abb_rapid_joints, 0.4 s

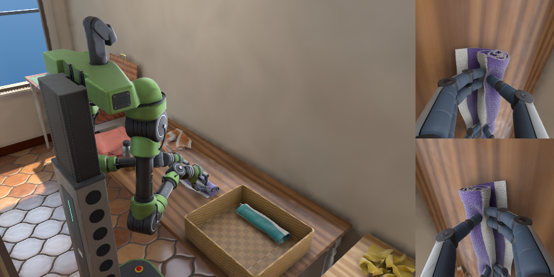R joints -34 -20 115 -53 -41 -123, 464 -82 840, 51 0 -86, -86 0 -51, 7, tips 0 -13 145, 12 11 146, -12 12 146. L joints -36 -20 115 -54 -43 -121, 458 73 839, 51 0 -86, 86 0 51, 5, tips 0 12 145, 12 -10 146, -12 -11 146. Torso joints 629. Base. Camera -475 -1191 1920, 57 66 -48, 76 -65 1
T_ROB_R: MoveAbsJ [-33.5,-20.2,114.9,-52.5,-40.9,-123.0], vmax, fine, tool0;
T_ROB_R: g_MoveTo 7.2;
T_ROB_R: Set_thumb [0.0,-12.8,145.2];
T_ROB_R: Set_index [11.5,11.3,146.4];
T_ROB_R: Set_middle [-11.5,11.6,146.1];
T_ROB_L: MoveAbsJ [-35.9,-20.1,114.6,-54.4,-42.6,-120.7], vmax, fine, tool0;
T_ROB_L: g_MoveTo 5.5;
T_ROB_L: Set_thumb [0.0,11.8,144.9];
T_ROB_L: Set_index [11.5,-10.3,146.1];
T_ROB_L: Set_middle [-11.5,-11.2,146.1];
Set_torso [629.3];
Set_base [0.0,0.0,0.0];

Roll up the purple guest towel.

T_ROB_R: MoveAbsJ [-32.5,-19.4,116.4,-44.7,-44.1,-130.0], vmax, fine, tool0;
T_ROB_R: g_MoveTo 23.5;
T_ROB_R: Set_thumb [0.0,-22.1,145.3];
T_ROB_R: Set_index [11.5,21.5,146.5];
T_ROB_R: Set_middle [-11.5,21.8,146.1];
T_ROB_L: MoveAbsJ [-35.2,-19.1,116.0,-47.1,-45.9,-127.7], vmax, fine, tool0;
T_ROB_L: g_MoveTo 23.6;
T_ROB_L: Set_thumb [0.0,22.7,146.0];
T_ROB_L: Set_index [11.5,-21.1,147.1];
T_ROB_L: Set_middle [-11.5,-21.4,147.1];
